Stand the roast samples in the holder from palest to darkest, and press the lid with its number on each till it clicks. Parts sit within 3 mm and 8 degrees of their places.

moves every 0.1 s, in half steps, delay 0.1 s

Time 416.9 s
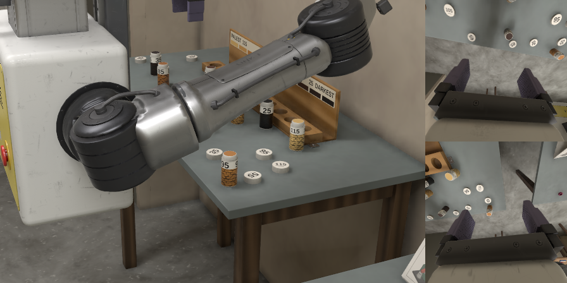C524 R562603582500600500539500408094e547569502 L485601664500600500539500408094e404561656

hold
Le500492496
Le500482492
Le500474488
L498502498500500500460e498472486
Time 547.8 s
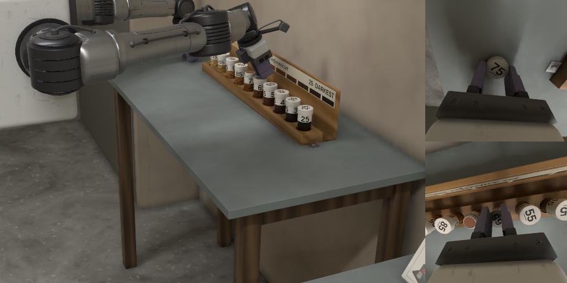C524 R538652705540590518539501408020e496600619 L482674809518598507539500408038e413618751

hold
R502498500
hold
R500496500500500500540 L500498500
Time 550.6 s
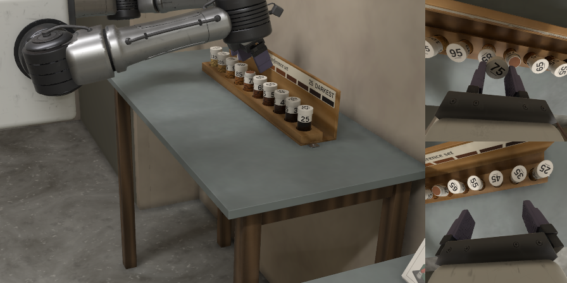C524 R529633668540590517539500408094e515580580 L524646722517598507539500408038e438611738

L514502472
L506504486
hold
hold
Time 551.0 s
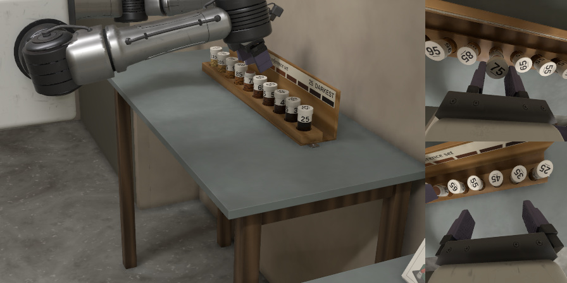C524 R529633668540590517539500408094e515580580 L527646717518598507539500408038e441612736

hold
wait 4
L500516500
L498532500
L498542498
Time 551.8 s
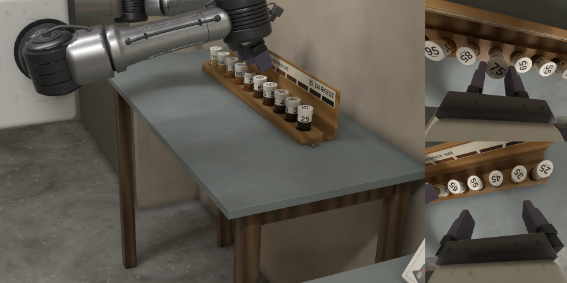C524 R529632668540590517539500408094e515580580 L526649717517598507539500408038e440613736

L500538498
L500530500
L500516500500500500510
L500508500
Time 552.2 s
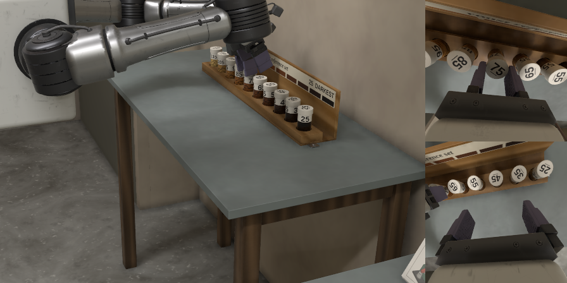C524 R529633668540590517539500408094e515580580 L526655717518598507539500408038e440616736

hold
hold
hold
hold
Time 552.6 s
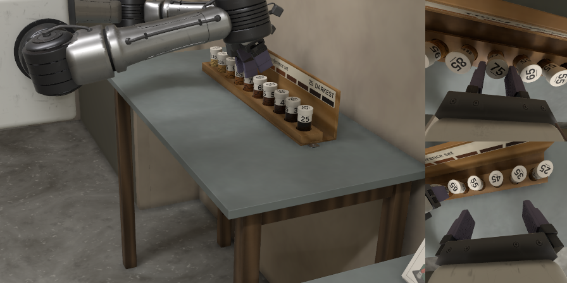C524 R529633668540590517539500408094e515580580 L526656717517598507539500408048e440616736

L500496500
L500482500e500482504
L500470500e506478502
L504476504496500510500
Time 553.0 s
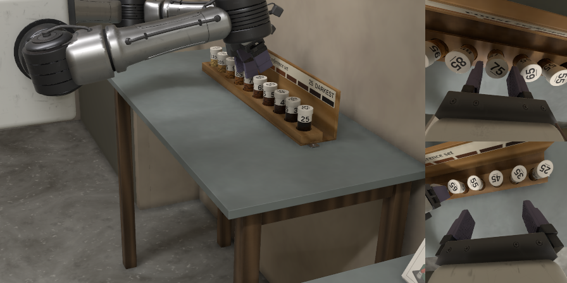C524 R529633668540590517539500408094e515580580 L526654716517598507539500408048e440614736

L508494504492500520500
L510502502490500524500
L510502502490500522500
L506502502494500514500
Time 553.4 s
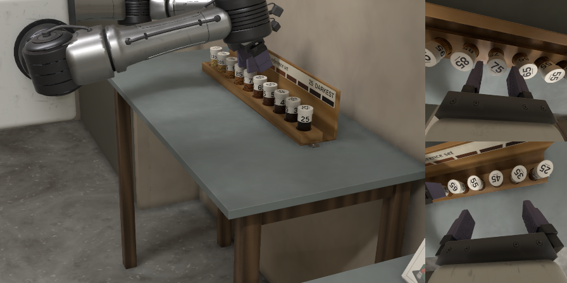C524 R529632668540590517539500408094e515580580 L528652717504600502539500408048e447612731

hold
hold
L500500500500500500472
hold
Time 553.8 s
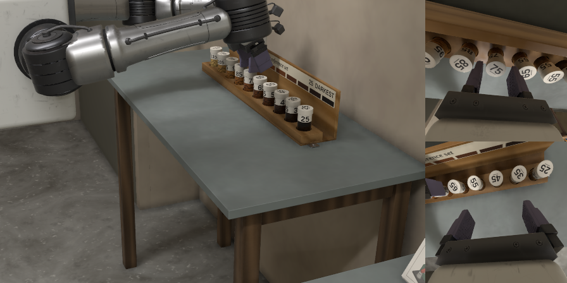C524 R529633668540590517539500408094e515580580 L528653717500600500539500408048e448612730

hold
hold
hold
hold
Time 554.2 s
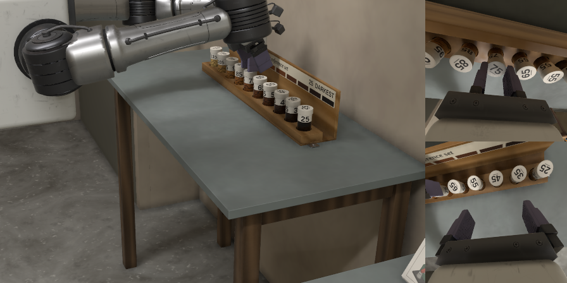C524 R529633668540590517539500408094e515580580 L528653717500600500539500408023e448612730

L498502500
L498518500
L496534500
L494538498
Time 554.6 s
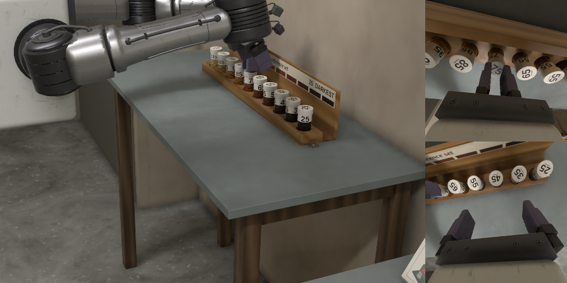C524 R529632668540590517539500408094e515580580 L528654717500600500539499408020e447613730

L492546498
L492548498
L492544498
L496522500
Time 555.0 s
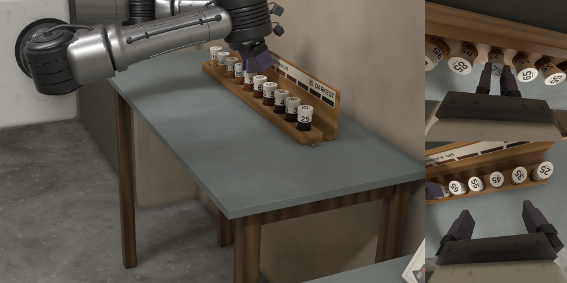C524 R530632669541590517539500408094e515580580 L528654717501600500539499408020e447613730

L500500500
L500496500
hold
hold
